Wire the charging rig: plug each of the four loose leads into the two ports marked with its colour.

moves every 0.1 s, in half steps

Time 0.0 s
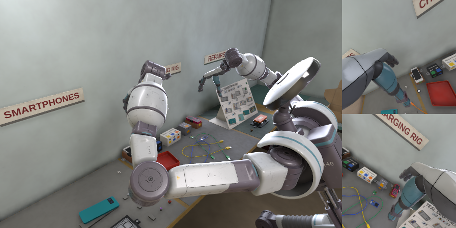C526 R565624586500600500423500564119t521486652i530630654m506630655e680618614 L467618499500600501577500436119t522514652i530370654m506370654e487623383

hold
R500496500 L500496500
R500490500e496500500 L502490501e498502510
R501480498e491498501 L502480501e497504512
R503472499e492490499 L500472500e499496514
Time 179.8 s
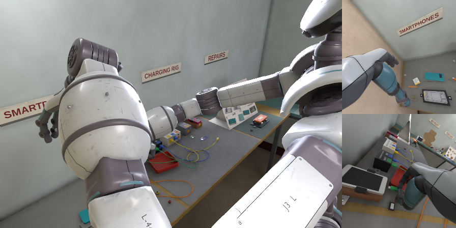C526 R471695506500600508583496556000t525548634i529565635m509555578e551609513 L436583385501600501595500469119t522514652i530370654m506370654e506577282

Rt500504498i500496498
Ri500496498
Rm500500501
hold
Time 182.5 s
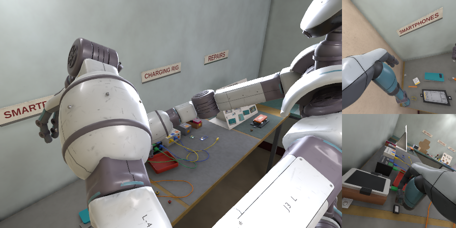C526 R470696509507598521581482555000t524548634i528566636m509555579e545609502 L437583385501600501595500469119t522514652i530370654m506370654e506577282

Rt501506497i501494497
Rt501507496i501493496
Ri501492496m500500499
R495500507t501508495i502491495
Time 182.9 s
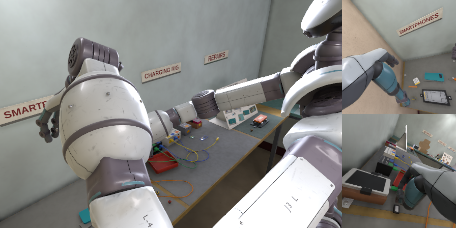C526 R469696509507598521581482556000t524549634i528566636m509555579e545609502 L437583385500600501595500469119t522514652i530370654m506370654e506577282

R498500506
R502500501
R505500498e503494508
R507502492
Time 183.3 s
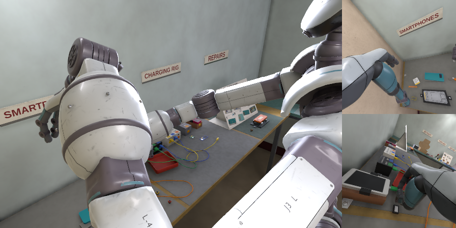C526 R470695509507598521581482555000t525549633i528566636m509555578e546609503 L437583385501600501595500469119t522514652i530370654m506370654e506576282

R508500490t501507496i501492496
Rt500505497i500495497
Rt500504498i500496498
hold
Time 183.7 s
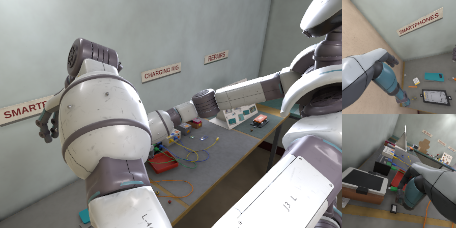C526 R471695508507598521581482555000t524548634i528566636m509555578e546608504 L437583385501600501595500469119t522514652i530370654m506370654e506576282

Rm500500501
hold
R498500499503502499500
R499500497505504498500e489492485
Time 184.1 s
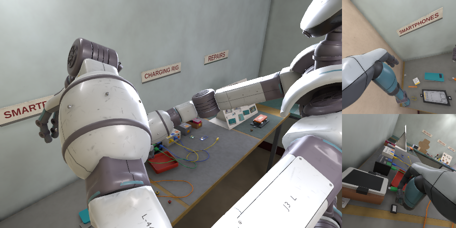C526 R471696508507598521581482555000t524548634i528566636m509555579e546609503 L436583386501600501595500469119t522514652i530370654m506370654e506576282

R498500495509506495500
R496498499511506494500e474484464
R493498501509506495500
R488498508i501495497
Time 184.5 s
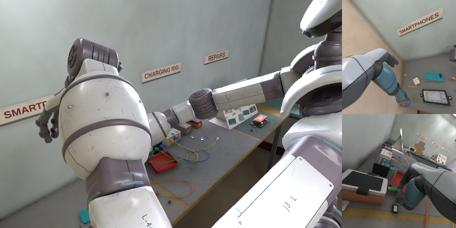C526 R471695508511596526583476551000t524548634i528566636m509555579e542606497 L437583385501600501595500469119t522514652i530370654m506370654e506577282

R489498511502500501500i501496498
R490500509
R493500506
Rm500500501
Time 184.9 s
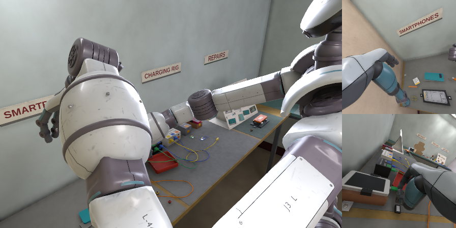C526 R469695509511595528583476550000t524549634i528566636m509555579e541606494 L437583385501600501595500469119t522514652i530370654m506370654e506577282

R495500507m500500502
Ri501495497
Rt501505498i501494497
Rt501505497i501493496m500500501
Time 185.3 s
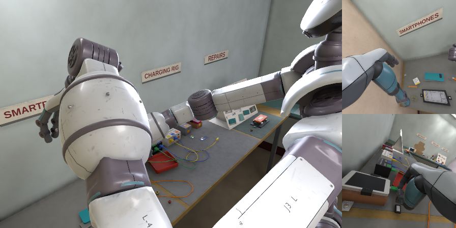C526 R469695509511595528583476550000t524549633i528567636m509555581e541606494 L437583385501600501595500469119t522514652i530370654m506370654e506577282

Rt501506497
R496500511i501492496
R493500512t502507496i502491495
R492500514m500500499
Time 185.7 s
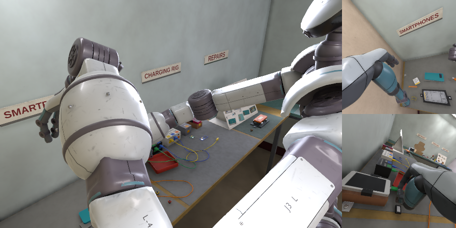C526 R469695509511595528583476550000t524549634i527567636m509555582e541606494 L437583385500600501595500469119t522514652i530370654m506370654e506577282

Rt502508496i502490495
Rt502508495m500500498
hold
Ri502490494m500500498
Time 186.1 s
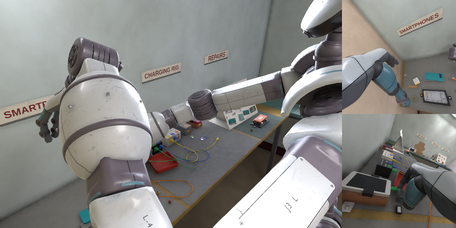C526 R468695510511595528583476550000t524549634i528566636m509555580e540606494 L437583385500600501595500469119t522514652i530370654m506370654e506577282

hold
R494500509
R492500510
R491500512
hold
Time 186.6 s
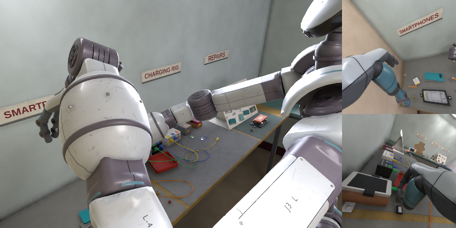C526 R468695510511595528583476550000t524549634i528566636m509555579e540606493 L437583385501600501595500469119t522514652i530370654m506370654e506577282

hold
hold
R498500506i502491495
R501500503t501503497i501496497m500499504
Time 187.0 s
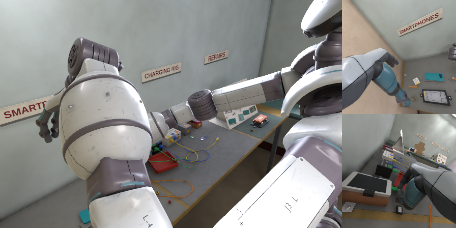C526 R468695510511595528583476550000t524549634i528566636m509555579e540606494 L437583385500600501595500469119t522514652i530370654m506370654e506577282

R501500503t501496499i500505499m500501508
R501500503t500492500i499509499m500499512
R502498501t500491501i498510501m500499509
R501498496t501493501i499505501m500499506
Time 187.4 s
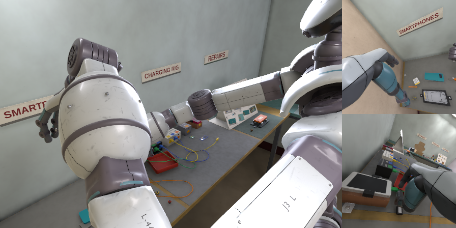C526 R468695510511595528583476550003t524541633i526575635m509554591e541606495 L436583386501600501595500469119t522514652i530370654m506370654e506577282

R503500493
R505500493t500500499
R503500497t500501500
hold
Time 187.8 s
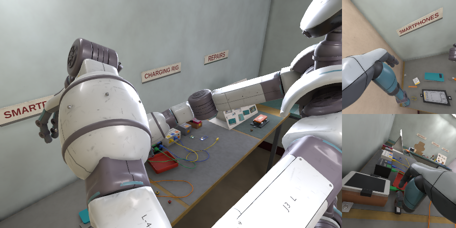C526 R469695509511595528583476550004t524540633i527576636m509554593e541606495 L436583385501600501595500469119t522514652i530370654m506370654e506577282

Rt500501500
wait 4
R500498500
hold
hold
hold
R504488500e499484513
